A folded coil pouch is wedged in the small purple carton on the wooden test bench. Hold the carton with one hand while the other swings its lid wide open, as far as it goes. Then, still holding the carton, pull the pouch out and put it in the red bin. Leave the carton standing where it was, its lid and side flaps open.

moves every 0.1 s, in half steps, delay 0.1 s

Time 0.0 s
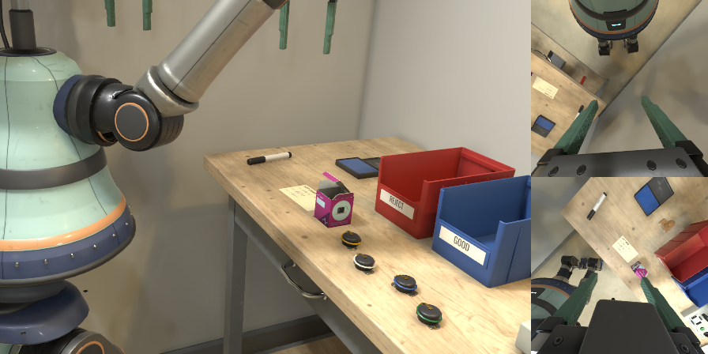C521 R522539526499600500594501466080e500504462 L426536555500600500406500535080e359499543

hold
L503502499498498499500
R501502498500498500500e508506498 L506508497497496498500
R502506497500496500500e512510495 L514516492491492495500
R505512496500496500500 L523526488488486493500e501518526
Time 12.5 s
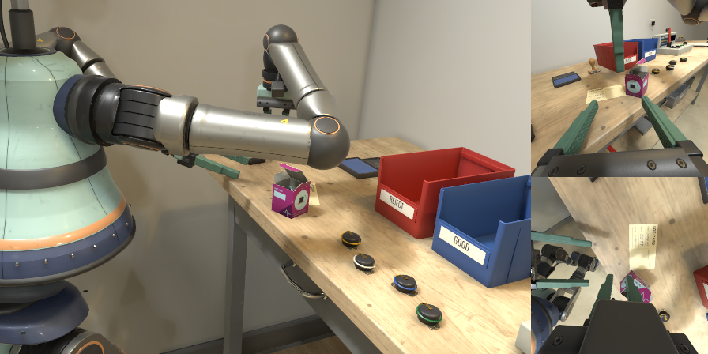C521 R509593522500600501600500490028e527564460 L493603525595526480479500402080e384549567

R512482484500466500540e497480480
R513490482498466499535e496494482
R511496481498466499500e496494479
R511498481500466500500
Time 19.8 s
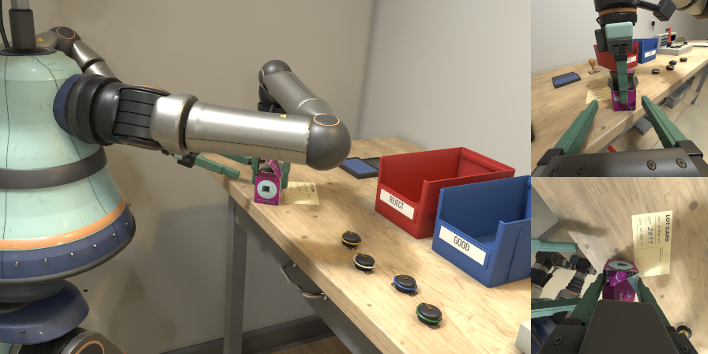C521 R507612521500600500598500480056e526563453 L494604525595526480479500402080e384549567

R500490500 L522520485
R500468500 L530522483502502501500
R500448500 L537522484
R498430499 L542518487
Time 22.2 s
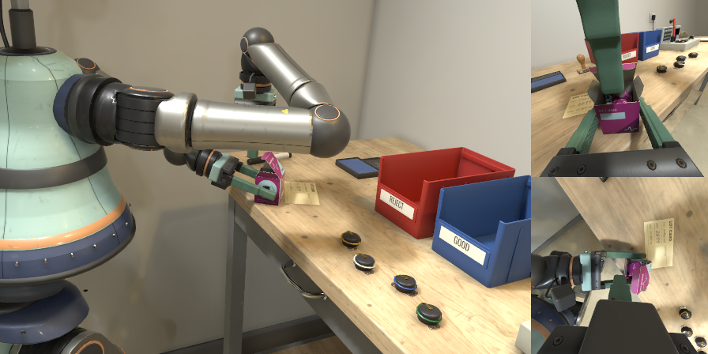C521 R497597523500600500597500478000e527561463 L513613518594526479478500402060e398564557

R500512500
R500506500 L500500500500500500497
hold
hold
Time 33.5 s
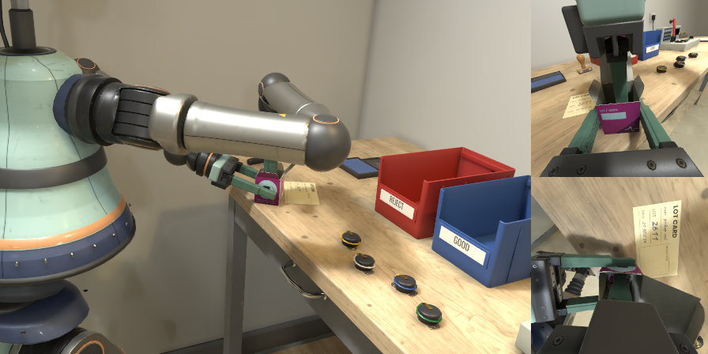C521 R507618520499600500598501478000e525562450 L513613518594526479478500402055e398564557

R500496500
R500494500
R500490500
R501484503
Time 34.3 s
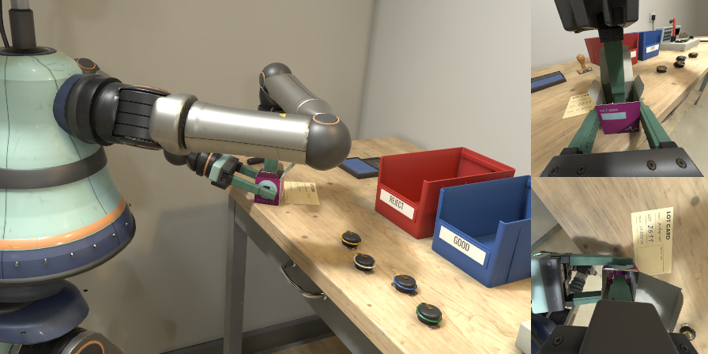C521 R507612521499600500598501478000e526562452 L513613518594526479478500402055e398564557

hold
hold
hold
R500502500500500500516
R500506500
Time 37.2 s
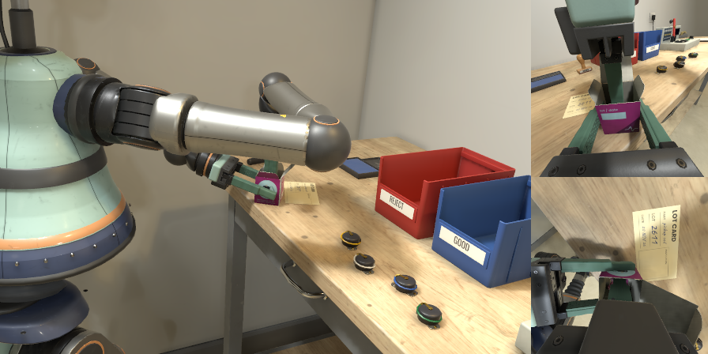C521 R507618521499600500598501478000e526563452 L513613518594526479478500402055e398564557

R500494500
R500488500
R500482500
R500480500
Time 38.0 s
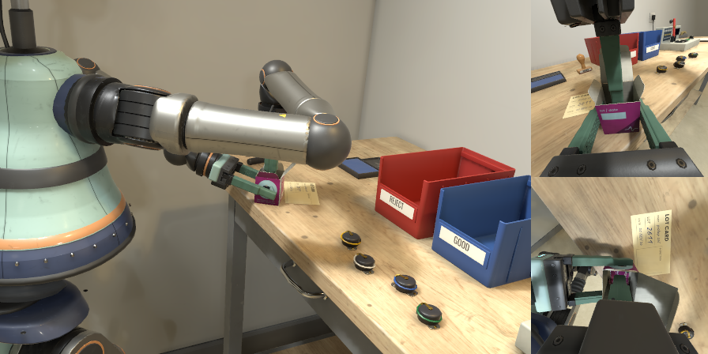C521 R507611521499600501598501478000e526562453 L513613518594526479478500402055e398564557

hold
hold
R498502492500500500516
R494506485
R497514489
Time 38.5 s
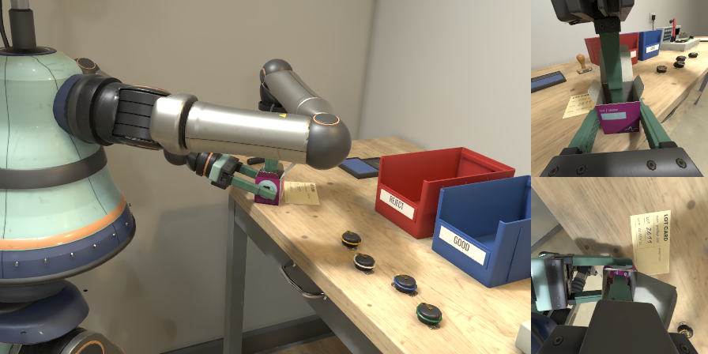C521 R507611521499600500598501478002e526562452 L513613518594526479478500402055e398564557

R500520496
R500522500
R500518500500500500504
R500512500
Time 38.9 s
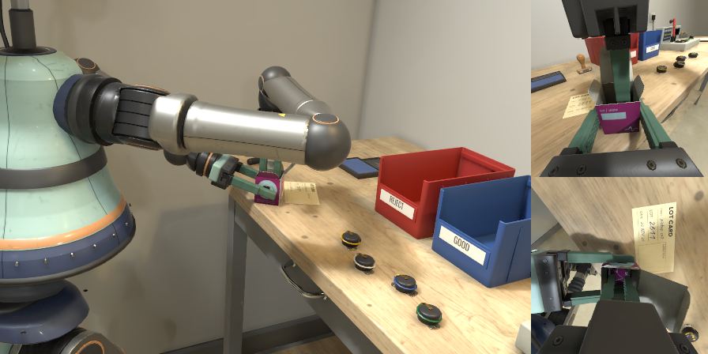C521 R507615519499600500598501478016e525562450 L513613518594526479478500402055e398564557

R500510500
R500508500
R502506501
R502504508
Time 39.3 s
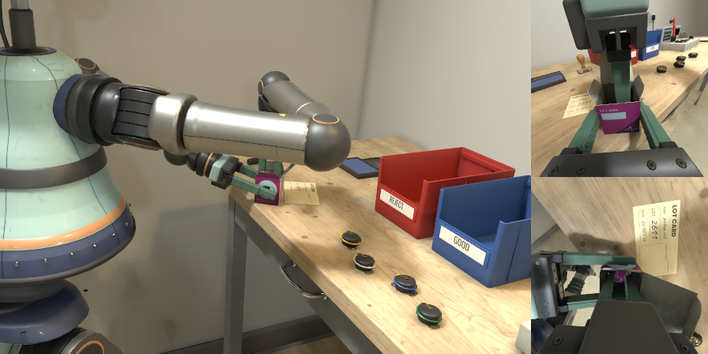C521 R507617519499600500598501478020e525562450 L513613518594526479478500402055e398564557

R505504516
R505502524
R506500522
R504500514
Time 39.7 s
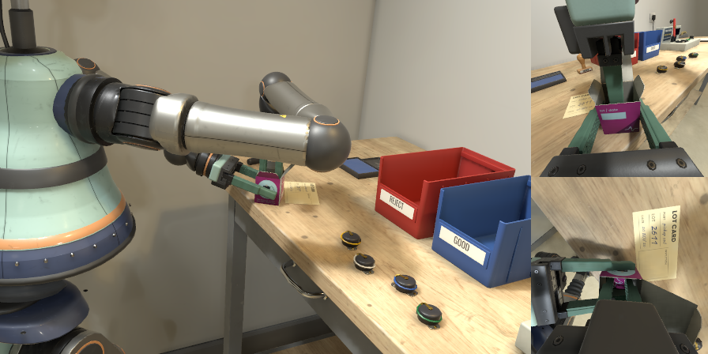C521 R508618522499600500598501478020e526563453 L513613519594526479478500402055e398564557

R503500506501500498490
R501500503501500498490
R502502501500502500490
R500502500500500500495
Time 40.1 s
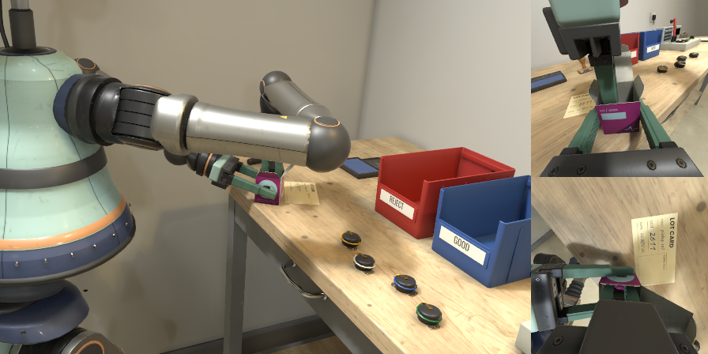C521 R508617524500600500598500478011e526564455 L513613519594526479478500402055e398564557

R500504500500500500500
R500502500500500500504
R500502500
R499502502500500500495
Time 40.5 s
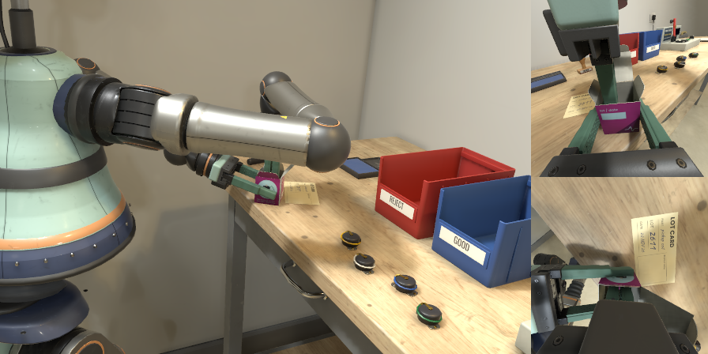C521 R508618524500600500597500478003e526564455 L513613519594526479478500402055e398564557

R500500500
hold
hold
hold
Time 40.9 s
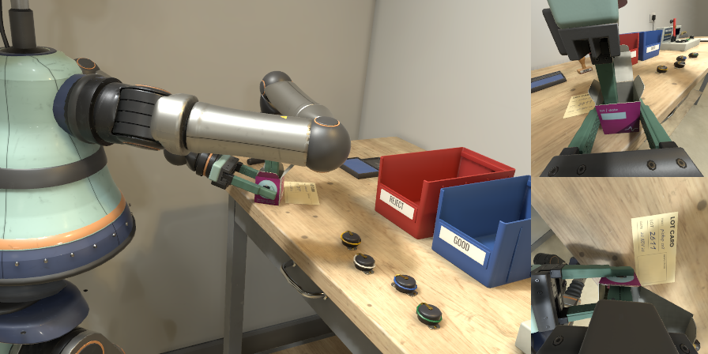C521 R508618524500600500597500478000e526564455 L513613519594526479478500402055e398564557

R499500502
R499496502
R502492501
R502490501
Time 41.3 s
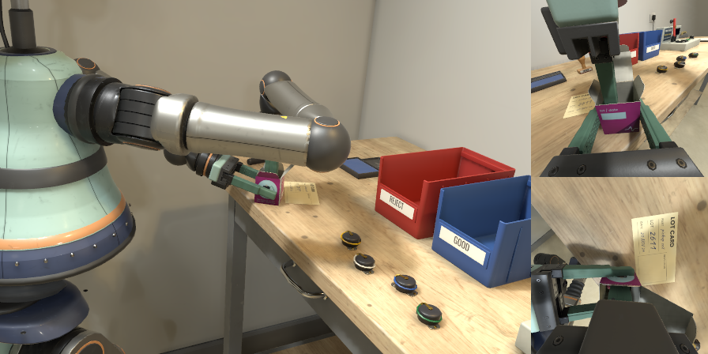C521 R508617524500600500597500478000e526564455 L513613519594526479478500402055e398564557

R500484496
R498480492
R497478489
R496480486
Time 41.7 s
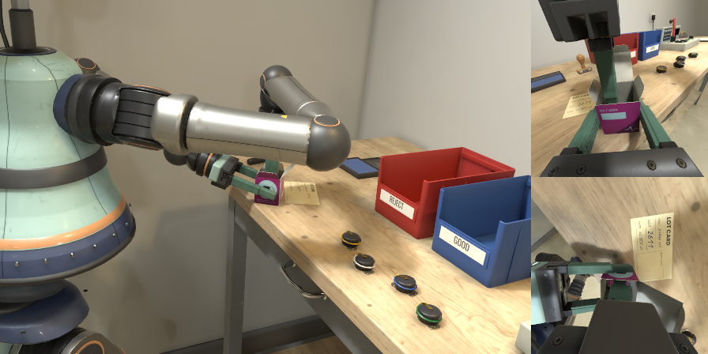C521 R508614523500600500597500478000e526564454 L513613518594526479478500403055e398564557

R499488490
R499496497
hold
hold
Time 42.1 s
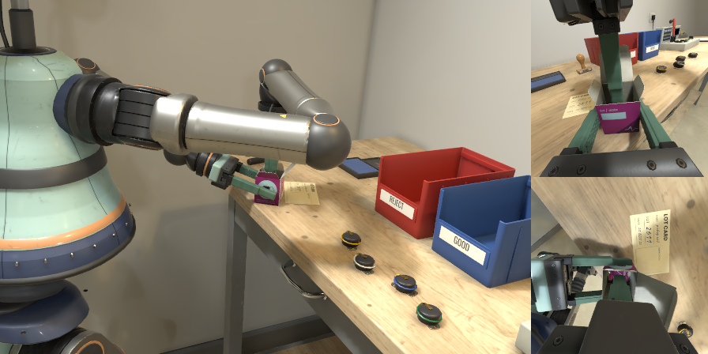C521 R508611521500600500597500478000e526563453 L513613518594526479478500403055e398564557

R502502505500500500516
R503506511
R502514508
R501520503
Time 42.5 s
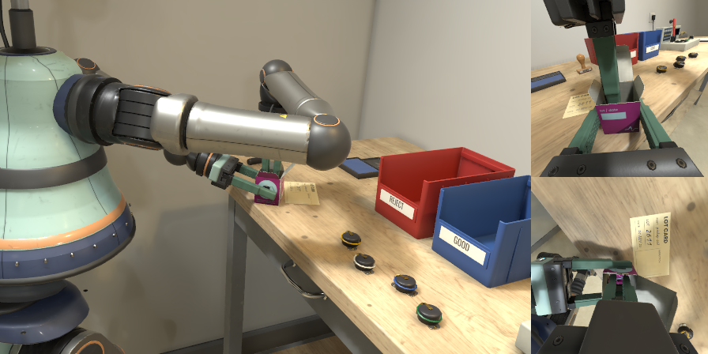C521 R508612523500600500597500478015e526563454 L513613518594526479478500402055e398564557

R500522500
R500518500500500500504
R500512500
R500510500
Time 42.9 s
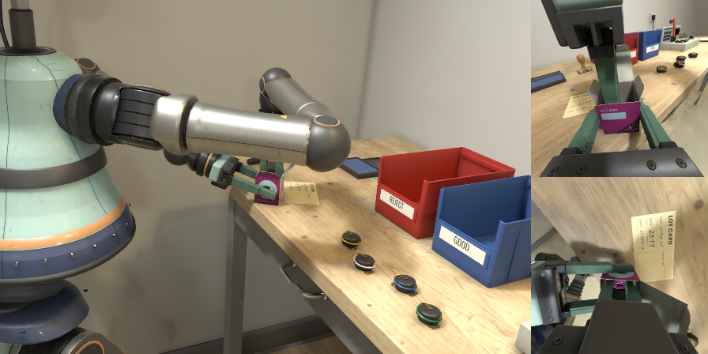C521 R508616523500600500597500478020e526564454 L513613518594526479478500402055e398564557

R500508500
R500506500
hold
hold
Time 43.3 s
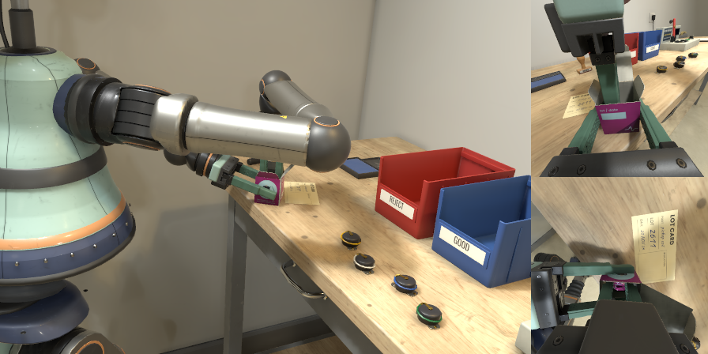C521 R508617523500600500597500478020e526564454 L513613518594526479478500402055e398564557

R500502500
hold
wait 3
R500502500500500500490
R500502500500500500490
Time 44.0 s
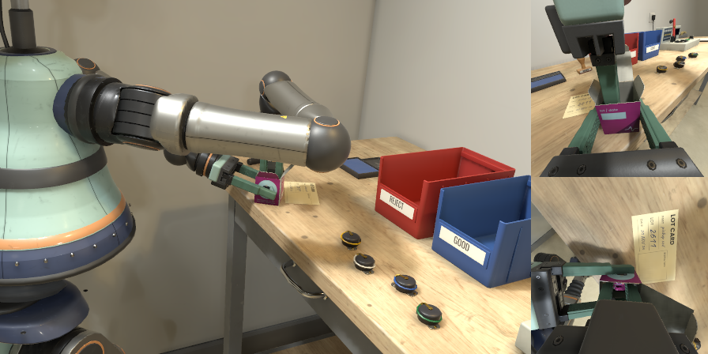C521 R508617523500600500597500478020e526564454 L513613518594526479478500402055e398564557

R500502500500500500491
R500502500500500500497
hold
hold
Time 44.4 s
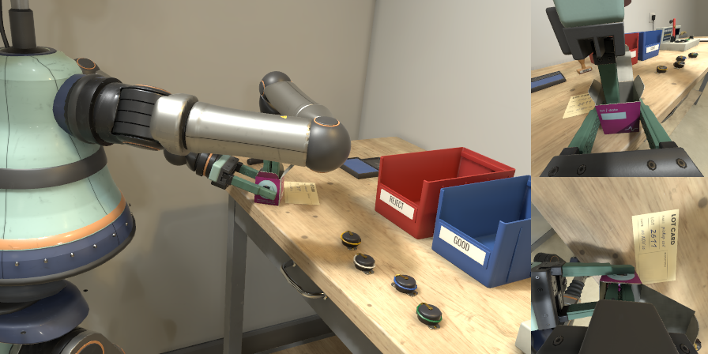C521 R508618523500600500597500478004e526564454 L513613518594526479478500402055e398564557

hold
R500502500
R500502500500500500495
hold
R500500500
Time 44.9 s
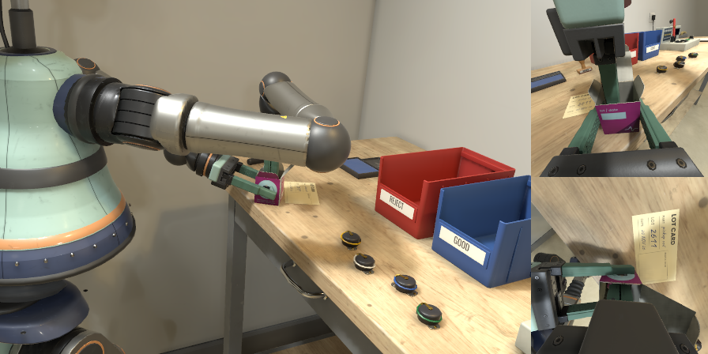C521 R508618523500600500597500478001e526564454 L513613518594526479478500402055e398564557

hold
R502500501
R502498501
hold
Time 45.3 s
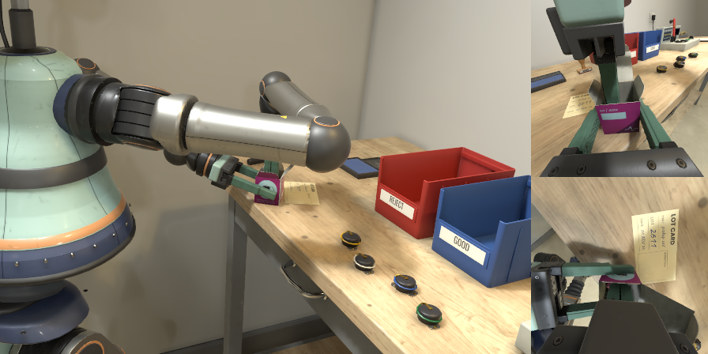C521 R508617523500600500597500478001e526564454 L513613518594526479478500402055e398564557

R500498500
hold
hold
hold
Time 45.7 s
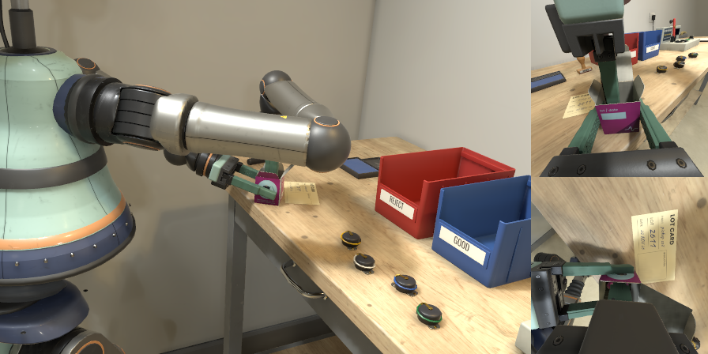C521 R508617523500600500597500478000e526564454 L513613518594526479478500402055e398564557

R500504500
R500506500
hold
R500502500
hold
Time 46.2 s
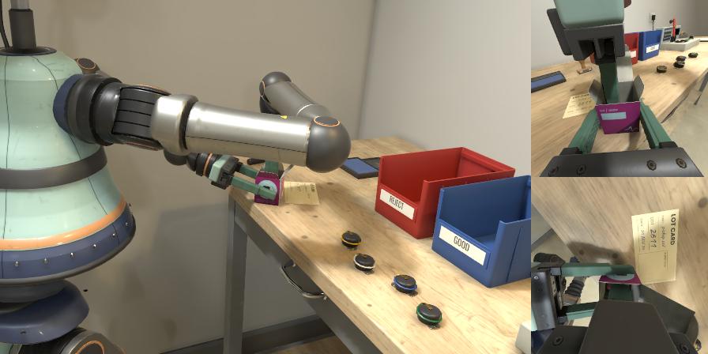C521 R508618523500600500597500478000e526564454 L513613518594526479478500402055e398564557

hold
R500494500
R500486500
R498480499
R498478495
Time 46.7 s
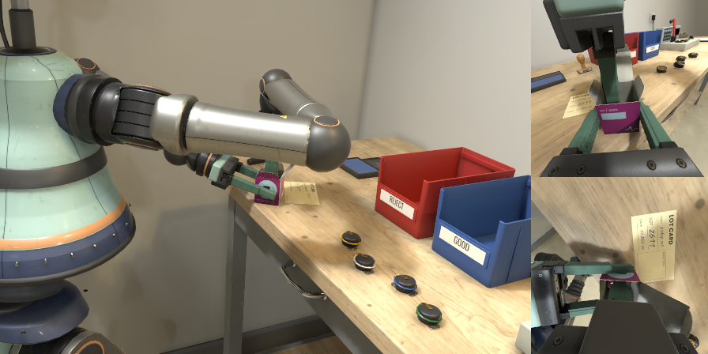C521 R508616523500600500597500478000e526564454 L513613518594526479478500402055e398564557

R499478493
R499480493
R498486495
hold
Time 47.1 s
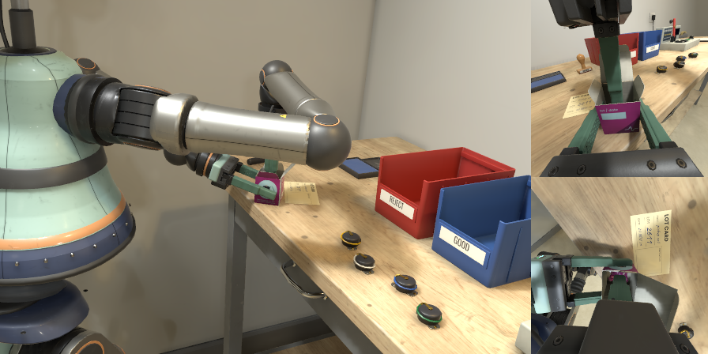C521 R508611521500600500597500478000e526563453 L513613518594526479478500402055e398564557

hold
hold
R499502497500500500516
R498506495
R500514496
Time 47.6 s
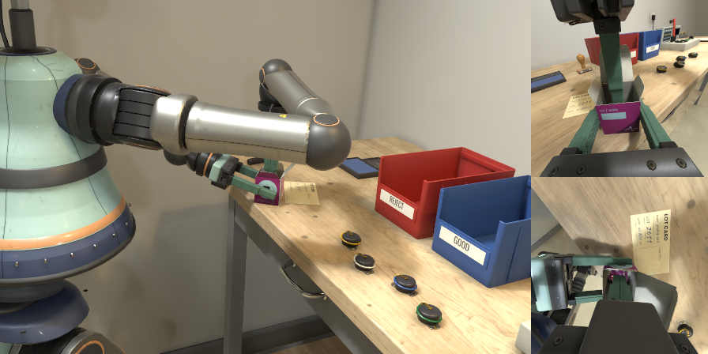C521 R507611521500600500597500478004e526563453 L513613518594526479478500402055e398564557

R501520498
R500520500
R500518500500500500504
R500514500
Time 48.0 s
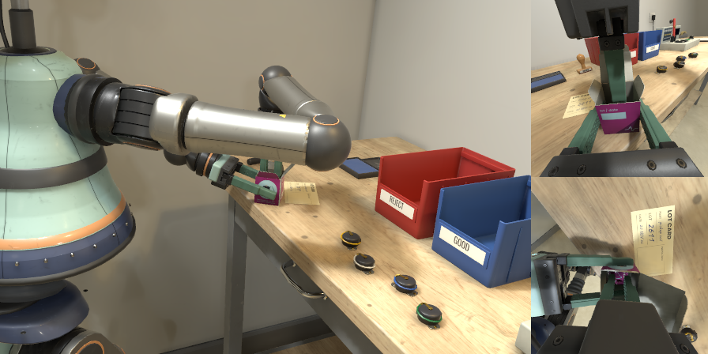C521 R507615521500600500597500478016e525563452 L513613518594526479478500402055e398564557

R500512500
R500510500
R500508500500500500490
R500506500500500500490
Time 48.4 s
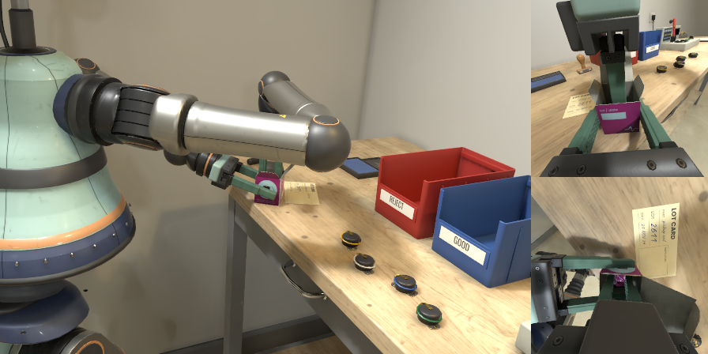C521 R507617521500600500597500478020e525563451 L513613518594526479478500402055e398564557

R500504500500500500491
R500502500500500500497
R500502500
R500502500500500500495
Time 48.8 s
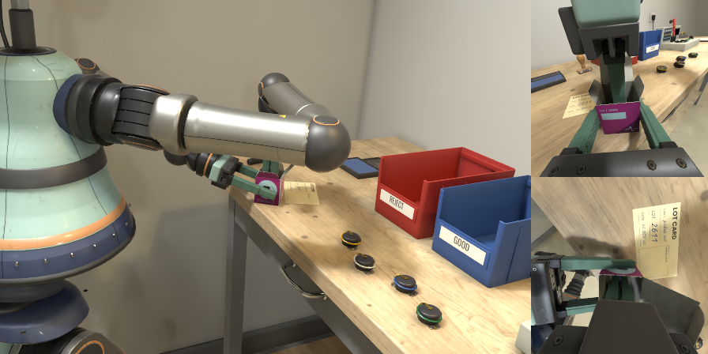C521 R507618521500600500597500478003e525563451 L513613518594526479478500402055e398564557

hold
R500498500
R500496500
R500492500
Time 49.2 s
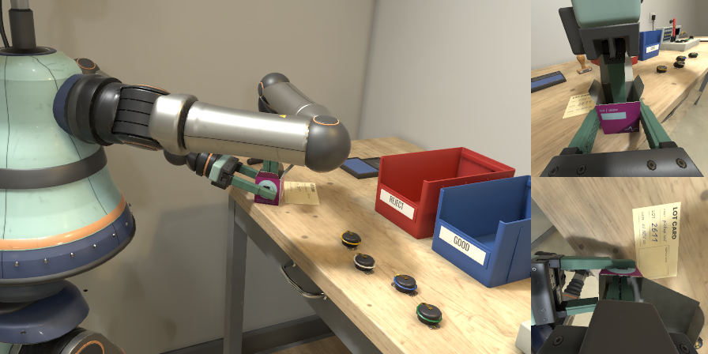C521 R507618520500600500597500478002e525563451 L513613518594526479478500402055e398564557

R500488500
R499482502
R501478503
R501478503
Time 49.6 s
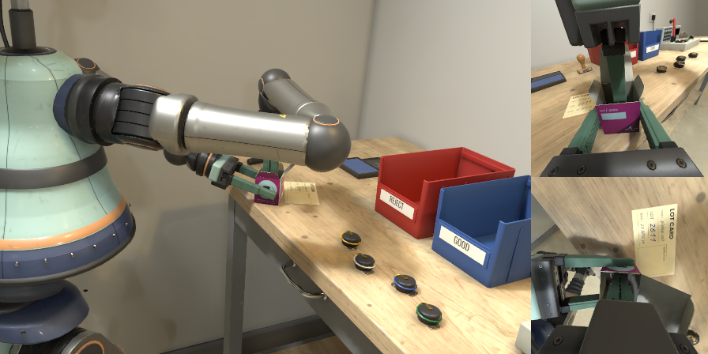C521 R507615520500600500598500478002e525563452 L513613518594526479478500402055e398564557

R500478504
R501486503
hold
hold
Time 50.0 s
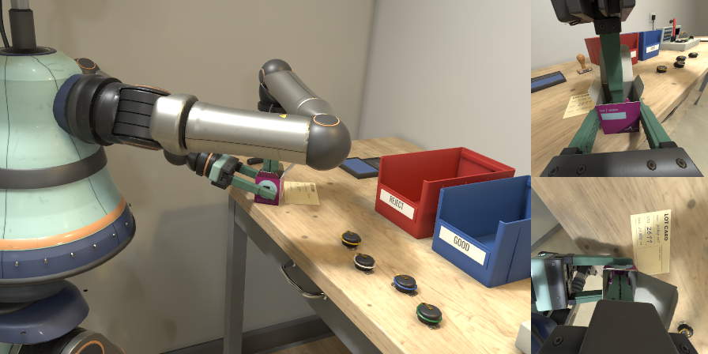C521 R507611521500600500598500478002e526563453 L513613518594526479478500402055e398564557

hold
R500498500
R500492500
R500484500
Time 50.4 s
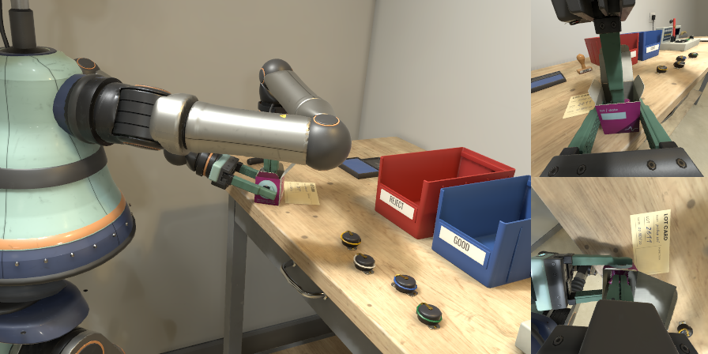C521 R508611521500600500598500478002e526563453 L513613518594526479478500402055e398564557

R500470500
R500456500
R500442500
R498434499
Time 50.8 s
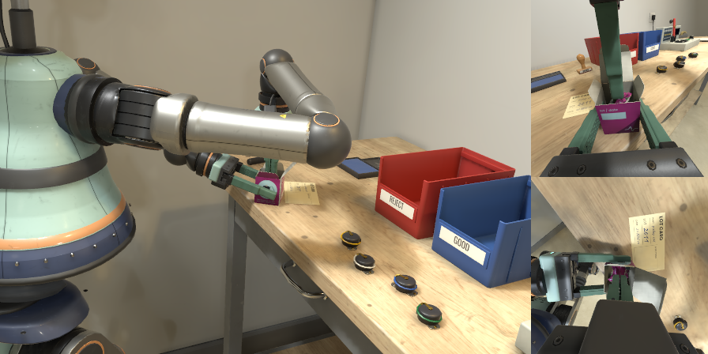C521 R508605521500600500597500478001e526562454 L513613518594526479478500402055e398564557

R498436499
R500442500e503486523 Le499500502
R500452500e501476514 Le499500502
R500466500e499474506
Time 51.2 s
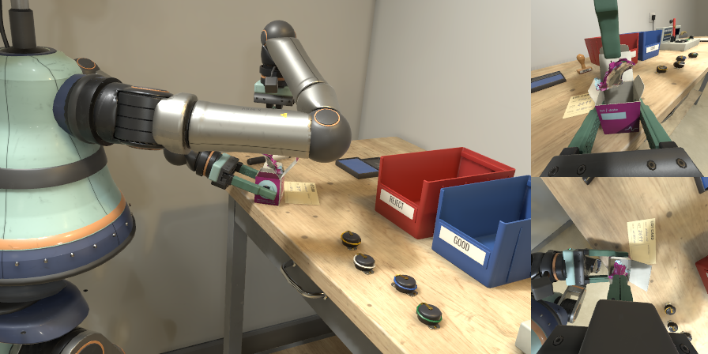C521 R508591521500600500598500478000e527561459 L513613518594526479478500402055e398564557

R500480500e499482502
hold
hold
hold
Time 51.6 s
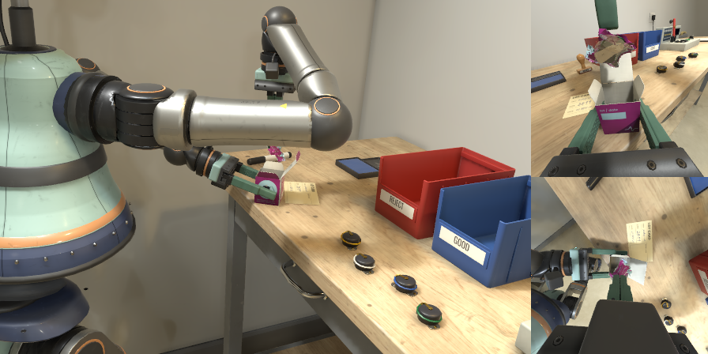C521 R507586521500600500598500478000e527557460 L513613518594526479478500402055e398565557

hold
hold
hold
R503494499
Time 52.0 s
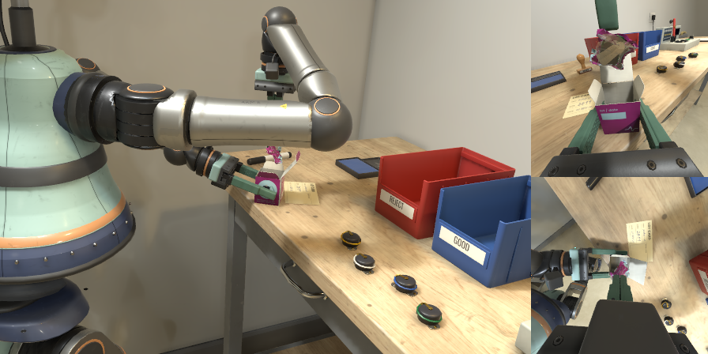C521 R508586521500600500598500478000e527557460 L513613518594526479478500402055e398564557

R511486497e498486495 Le502500501
R525476493e494474485
R538470489e494472478
R554476487e492474473
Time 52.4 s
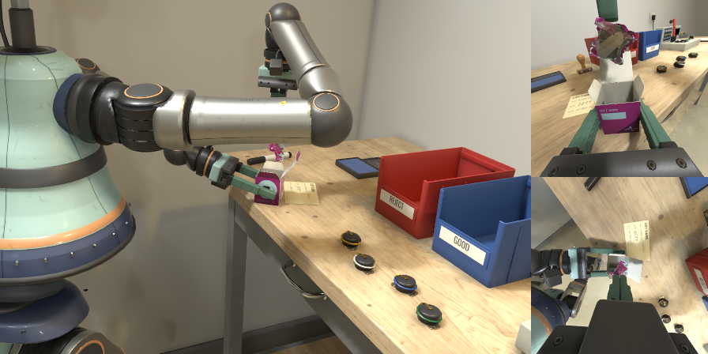C521 R510583521500600500598500478000e526554458 L513613518594526479478500402055e398564557

R565484482e492480473
R583492475e493494471
R596500472e493496475
R601504472e496502482
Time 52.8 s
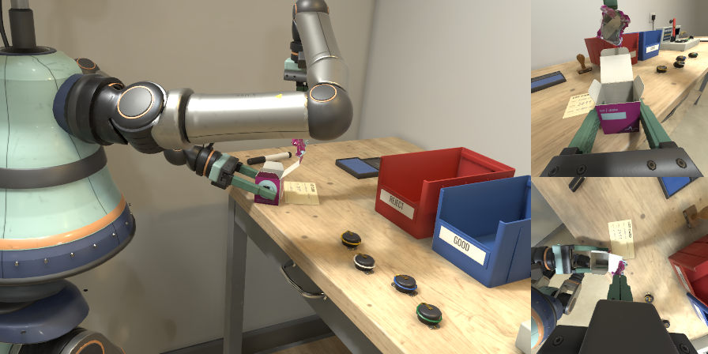C521 R525579517500600500597500478000e525551452 L513612518594526479478500402055e398564557

R601504472e498500492
R598506473
R600504474
R604506471498500499500
